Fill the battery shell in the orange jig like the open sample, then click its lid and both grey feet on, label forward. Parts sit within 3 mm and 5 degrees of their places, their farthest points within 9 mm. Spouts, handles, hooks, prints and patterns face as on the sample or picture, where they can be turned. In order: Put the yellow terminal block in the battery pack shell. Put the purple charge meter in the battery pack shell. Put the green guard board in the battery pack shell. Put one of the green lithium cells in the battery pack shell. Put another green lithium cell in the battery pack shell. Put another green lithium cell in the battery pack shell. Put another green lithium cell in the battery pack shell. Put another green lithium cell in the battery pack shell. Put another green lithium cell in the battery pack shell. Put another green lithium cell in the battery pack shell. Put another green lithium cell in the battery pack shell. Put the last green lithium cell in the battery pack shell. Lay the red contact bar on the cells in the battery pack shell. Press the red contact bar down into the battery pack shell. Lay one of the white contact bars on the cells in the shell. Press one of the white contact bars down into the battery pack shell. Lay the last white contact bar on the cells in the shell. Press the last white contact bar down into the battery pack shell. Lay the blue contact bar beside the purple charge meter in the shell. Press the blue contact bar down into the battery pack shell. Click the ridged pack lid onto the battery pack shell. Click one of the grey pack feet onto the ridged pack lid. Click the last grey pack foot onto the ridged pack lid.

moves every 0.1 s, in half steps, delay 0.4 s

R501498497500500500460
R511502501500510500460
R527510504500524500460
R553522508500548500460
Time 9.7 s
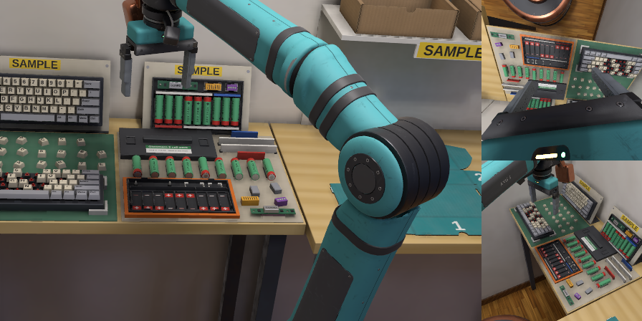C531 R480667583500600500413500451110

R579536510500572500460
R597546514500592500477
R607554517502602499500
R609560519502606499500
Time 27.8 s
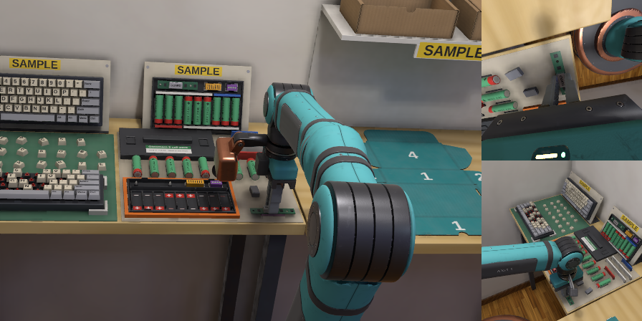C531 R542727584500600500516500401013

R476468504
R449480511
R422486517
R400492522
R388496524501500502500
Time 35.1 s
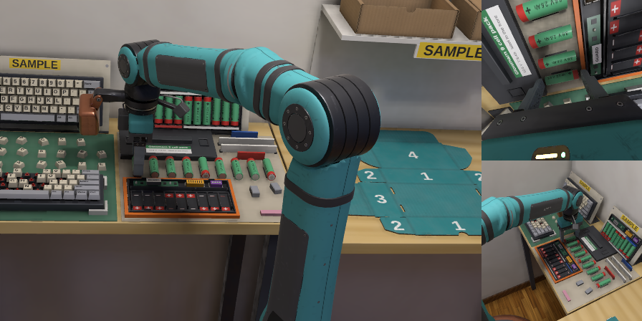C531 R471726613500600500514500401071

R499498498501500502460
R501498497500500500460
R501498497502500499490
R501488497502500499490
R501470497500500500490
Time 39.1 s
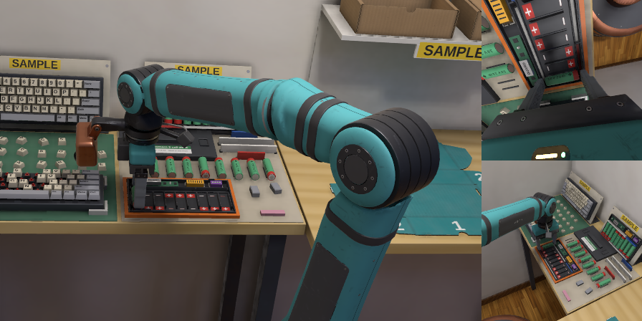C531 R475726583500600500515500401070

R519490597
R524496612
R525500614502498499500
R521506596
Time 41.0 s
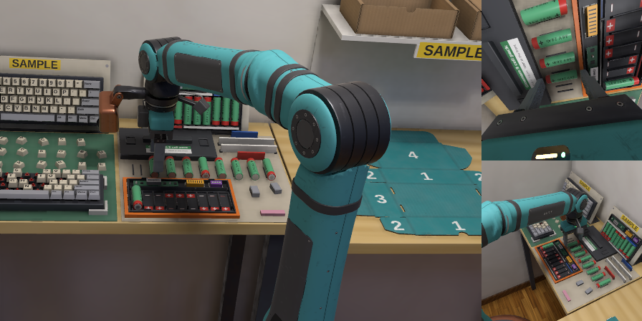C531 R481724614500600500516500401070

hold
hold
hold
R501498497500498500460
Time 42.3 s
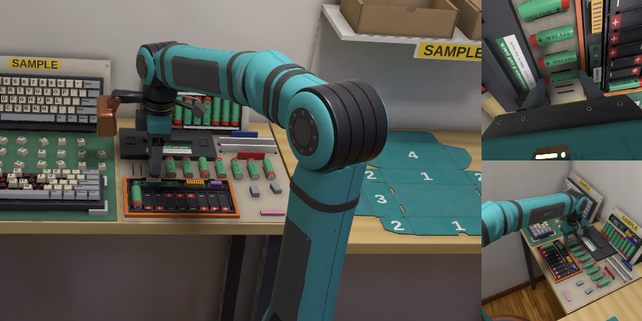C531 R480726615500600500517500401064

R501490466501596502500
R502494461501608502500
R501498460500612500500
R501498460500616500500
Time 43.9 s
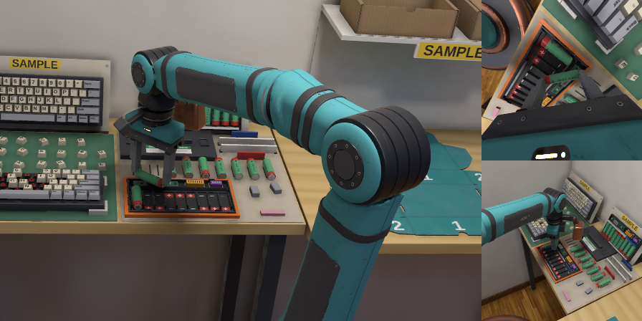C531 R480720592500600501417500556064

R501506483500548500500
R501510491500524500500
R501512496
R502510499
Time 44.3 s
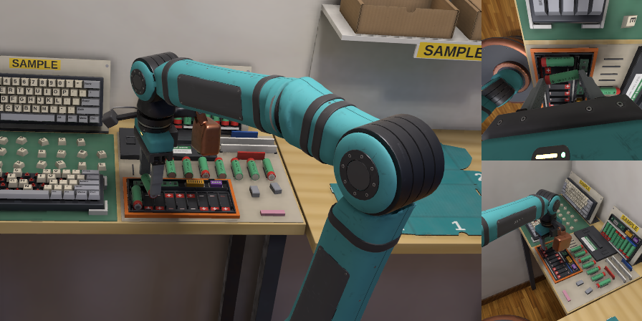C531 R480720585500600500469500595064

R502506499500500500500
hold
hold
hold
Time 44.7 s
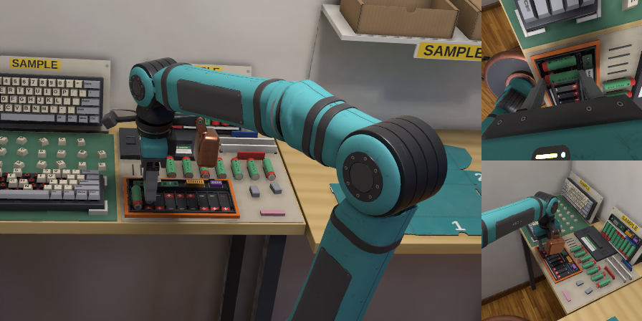C531 R480723584500600500484500599064

R501504497
R501512497
R501516497
R499512498
R499506498
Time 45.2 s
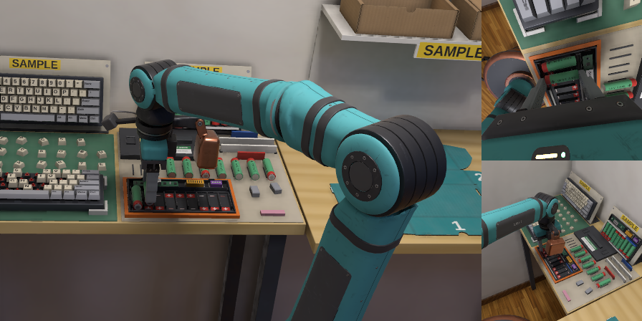C531 R480723584500600500484500599064

hold
hold
R502500499500502500510
R502500499500502500506
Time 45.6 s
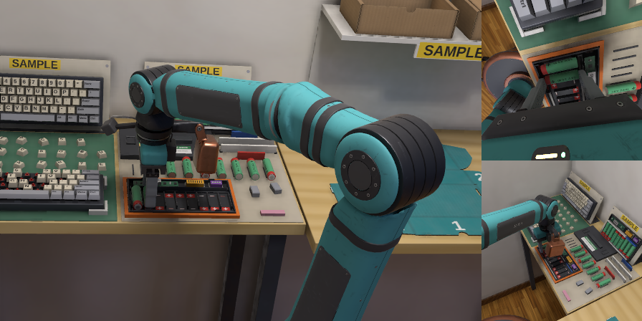C531 R480726584500600500484500599064

hold
hold
R501488497
R501470497
R506460506
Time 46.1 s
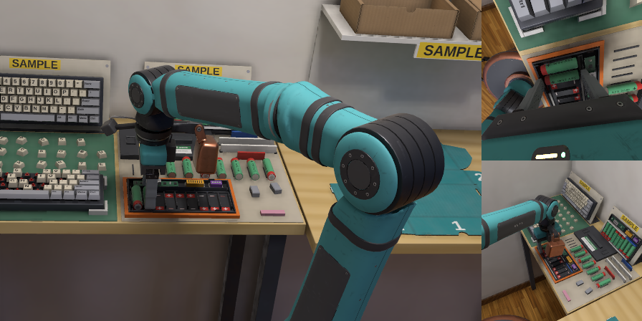C531 R480726584500600500485500599070

R518466522
R536480545501498502500
R554488568
R571492586
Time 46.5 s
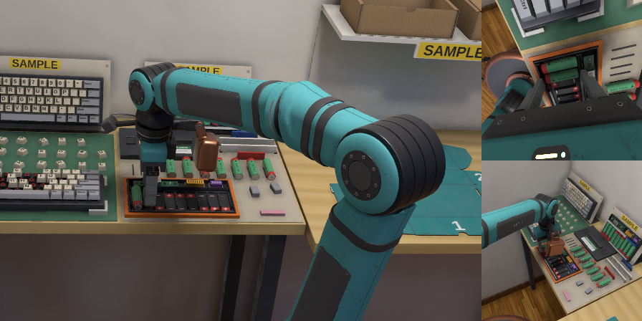C531 R480723584500600500485500599070

R578494596
R579498600501498497500
R579502598
R569506587
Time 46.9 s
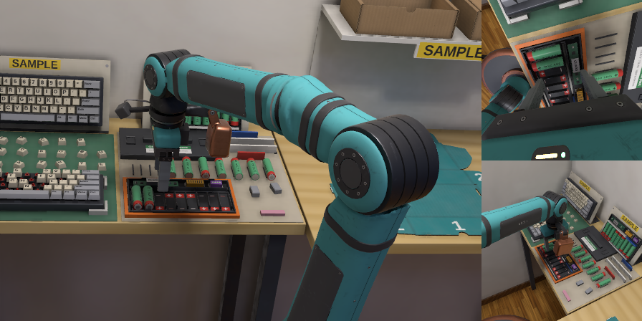C531 R487720593499600500484500599070

R556508568
R535512543
R518514522
R506514506
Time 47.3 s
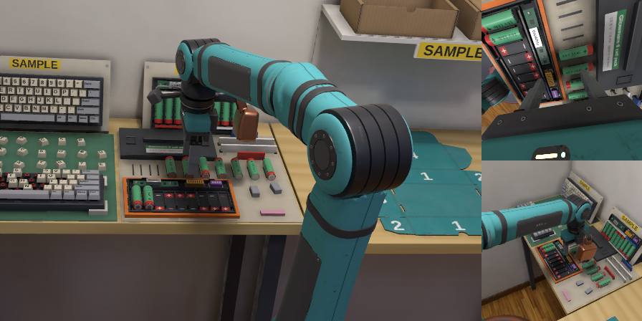C531 R500720611500600500483500598070

R502510499
hold
R499500498
hold
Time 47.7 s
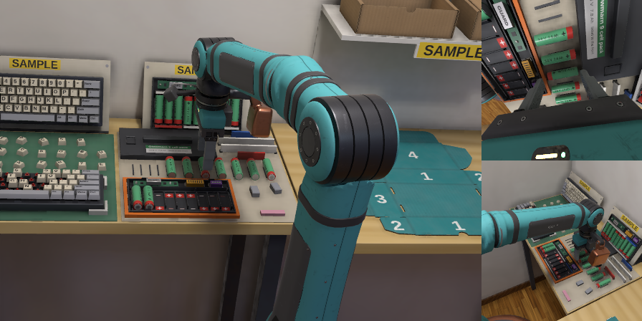C531 R506722618500600500483500598070

hold
hold
hold
R499498496
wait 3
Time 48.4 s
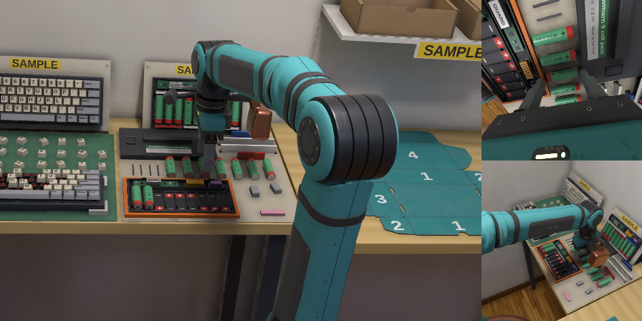C531 R506723618500600500483500599070

R502510499
R502518499500502500500
R502518499500504500500
hold
hold
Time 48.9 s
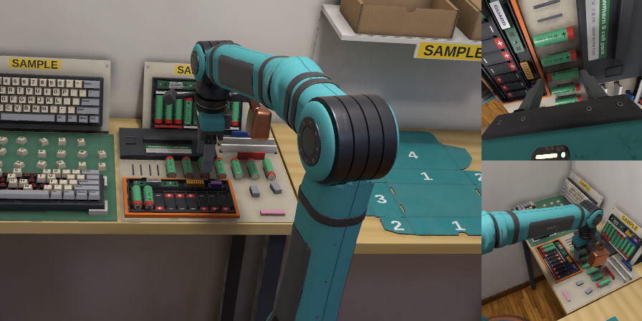C531 R506723618500600500483500599070

hold
R499498498500500500460
R499498498500500500460
R499498498500500500460
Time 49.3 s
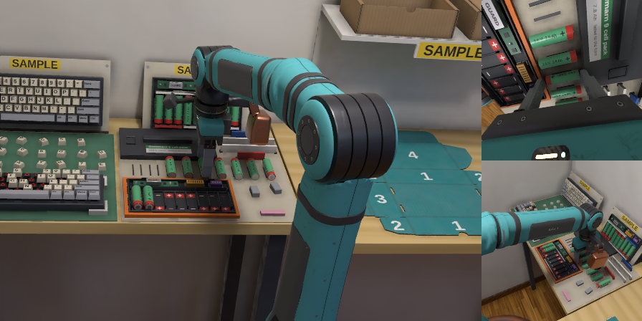C531 R506726618500600500485500599070

R499498498500500500490
R500496500500500500490
R500480500501500502490
R499464496
R492460482
R481472466
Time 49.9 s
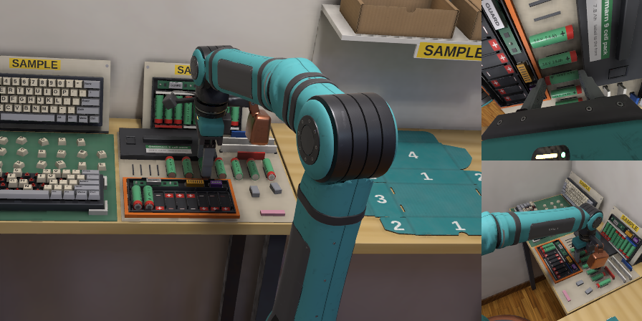C531 R506726618500600500485500599064

R464482442
R453488421
R443492405
R439496398
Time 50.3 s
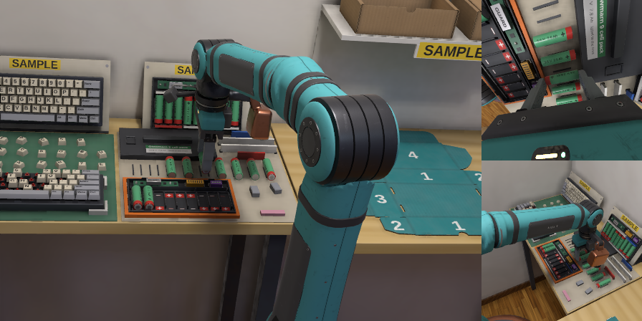C531 R506722618500600500485500599064

R437498399
R441502404
R453502421
R466506442
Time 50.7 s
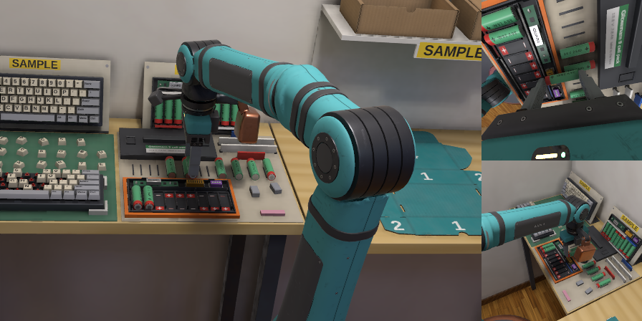C531 R497720603500600501485499599064

R481508468
R491512486
R499512496
R501508497
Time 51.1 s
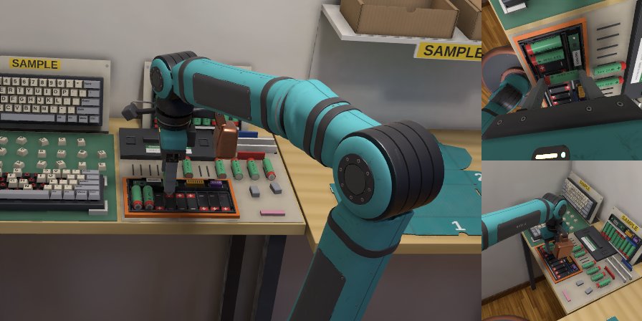C531 R488720588500600501485499599064

hold
R502500499
hold
hold
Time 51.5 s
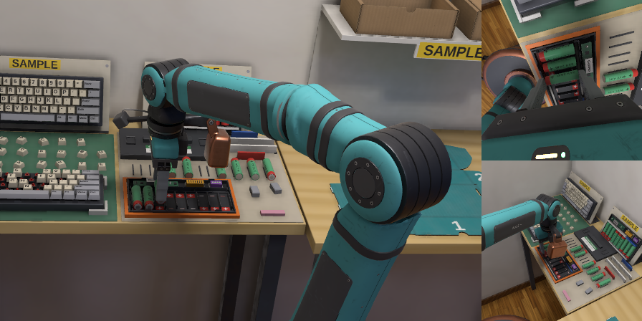C531 R485722585500600500485500599064

hold
R499504498
R499512498
R500516500
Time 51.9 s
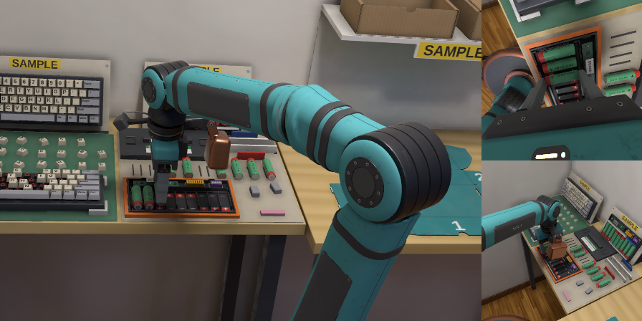C531 R485723585500600500485500599064

R502512499
R502506499
hold
hold
hold
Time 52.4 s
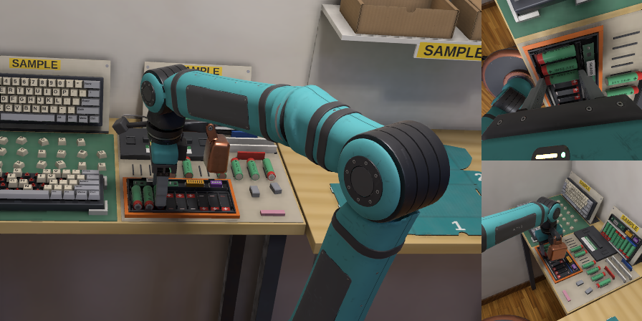C531 R485725585500600500485500599064

hold
R501500497500500500510
R501500497500500500506
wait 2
R502488499
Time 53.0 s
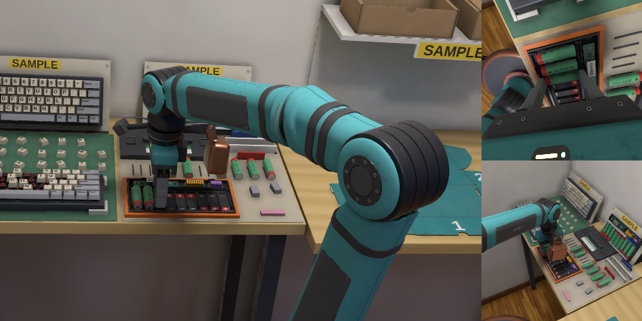C531 R485726585500600500485500599064

R502470499
R503460508
R504466526
R507480554
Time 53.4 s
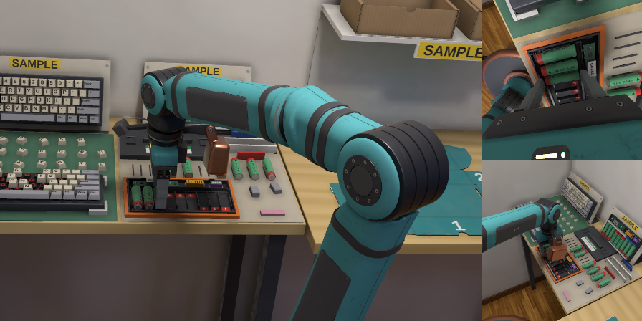C531 R485726585500600500485500599070

R511488585
R514494607
R515498615
R515504604502502499500
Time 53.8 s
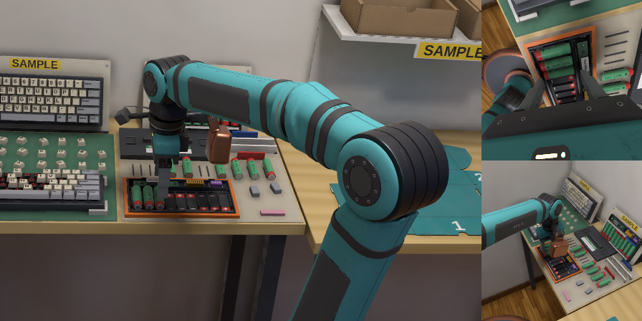C531 R486720587500600500485500599070

R512508582
R509512552
R504514524
R501512508
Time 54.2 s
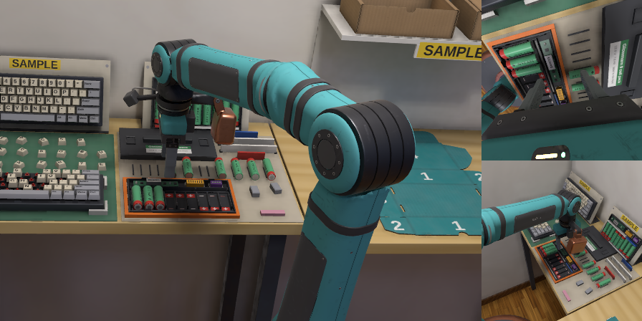C531 R488720606499600499485501599070

R500508500
R499506498
hold
hold
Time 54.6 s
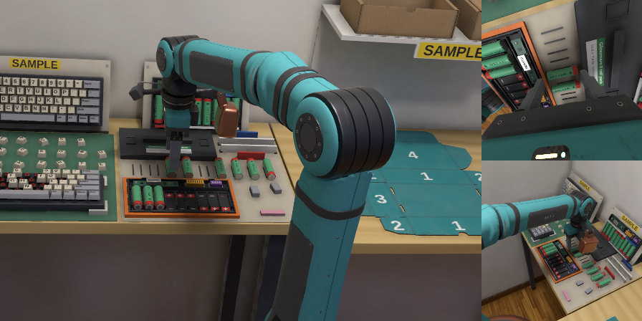C531 R489722615500600500485500599070

hold
R499508498
R497518499500498500500
R497518499
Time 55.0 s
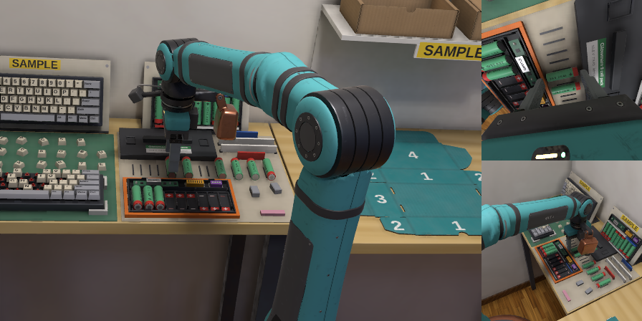C531 R489724615500600500486500599070

hold
hold
hold
R501498497500500500460
R501498497500500500460
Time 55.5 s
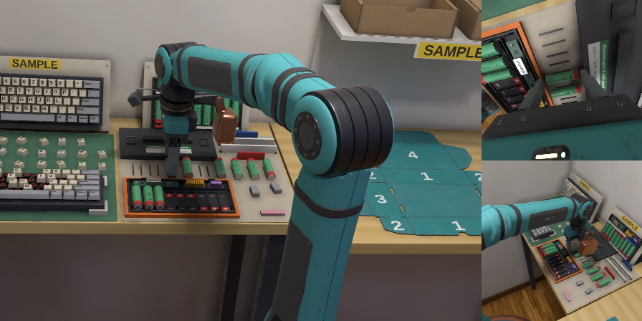C531 R488726616500600500485500599070

R501498497500500500460
R502498499500500500490
R500494500500500500490
R500480500500500500490
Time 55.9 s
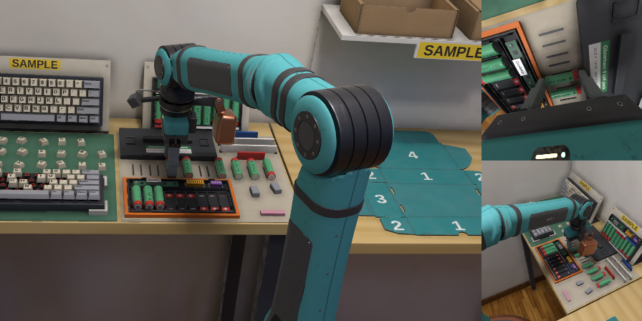C531 R488726615500600500485500599064

R501464496
R502462480
R503470459
R506482429
R508488403
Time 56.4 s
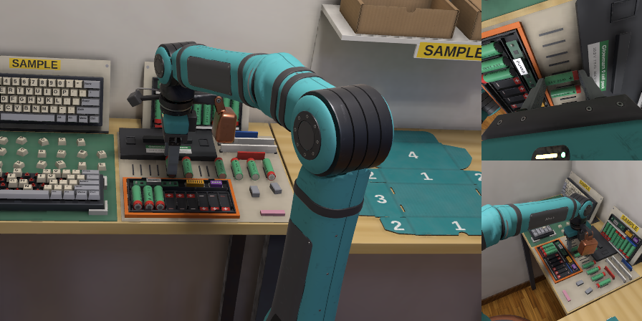C531 R488725616500600500485500599064

R509494387
R509498386
R507502405
R505506431
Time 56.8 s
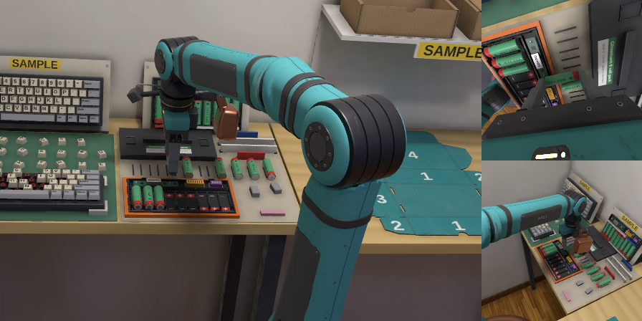C531 R489720605500600500485500599064

R503510463
R501512483
R501512496
hold
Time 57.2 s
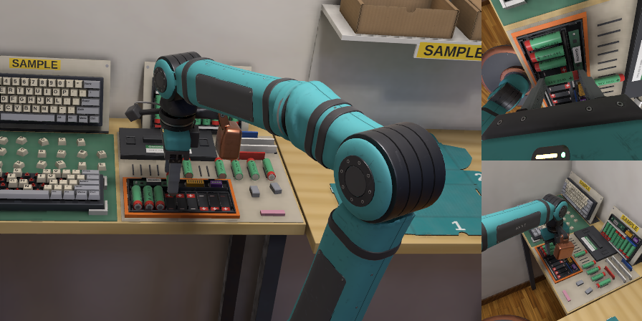C531 R490720589500600501485499599064

R502502499
hold
hold
R499506498
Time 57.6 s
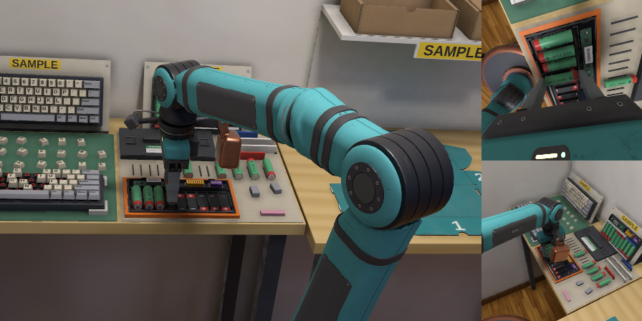C531 R490723585500600500485500599064

R499514498
R500518500
R502514499
hold
hold
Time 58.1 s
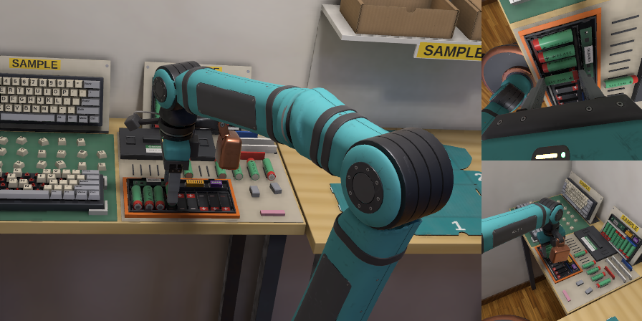C531 R490723585500600500485500599064

hold
R499500498500500500510
R499500498500500500506
R502496499
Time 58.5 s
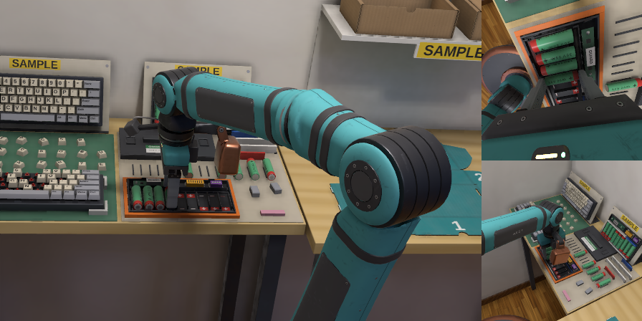C531 R490726586500600500485500599064

R502480499
R503464501
R505462515
R511472539
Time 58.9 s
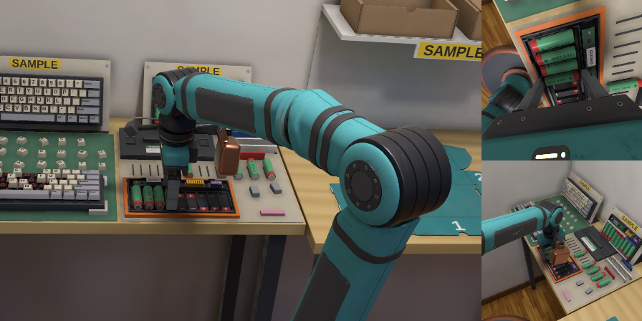C531 R490726585500600500485500599074

R516484573
R522492598
R525496614
R528500611
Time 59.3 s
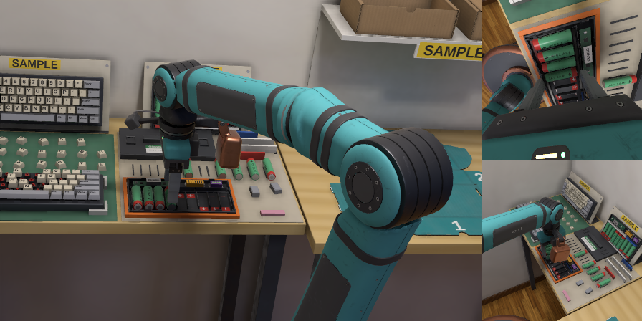C531 R491722586500600500485500599070

R524506593502502499500
R518508568
R510512537
R505512515
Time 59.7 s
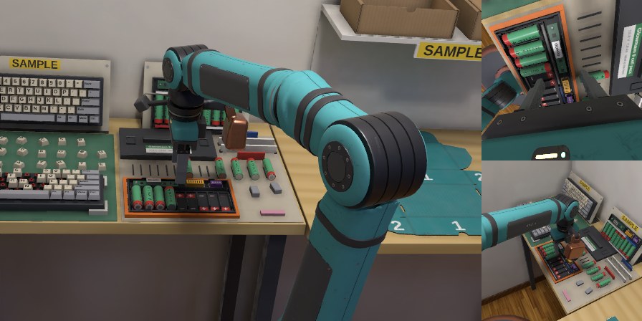C531 R494720602500600500485500599070

R501512502
R499508498
R499504498
hold
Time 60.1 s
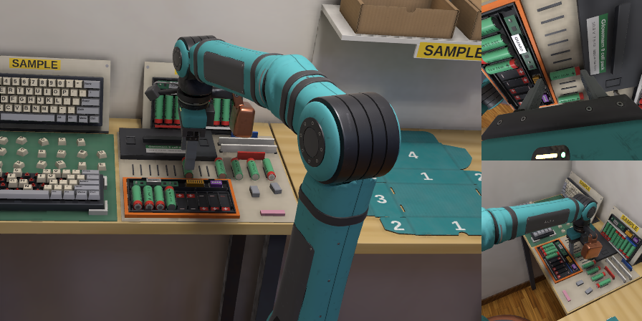C531 R497721616500600500485500599070

hold
hold
R500508500500498500500
R501518502
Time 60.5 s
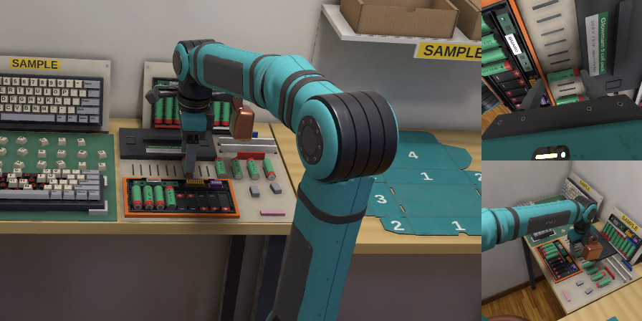C531 R497723616500600500485500599070

R501518502
hold
hold
hold
R501498497500500500460
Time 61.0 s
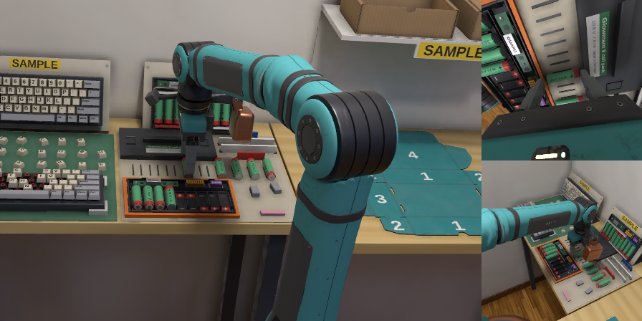C531 R497725617500600500485500599070

R501498497500500500460
R501498497500500500460
R499498498500500500490
R499488498500500500490
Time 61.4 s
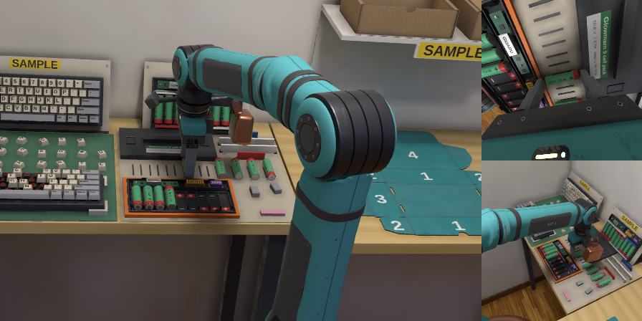C531 R497726617500600500485500599070

R499470498500500500490
R501460489
R501466472
R500478443
R496488413
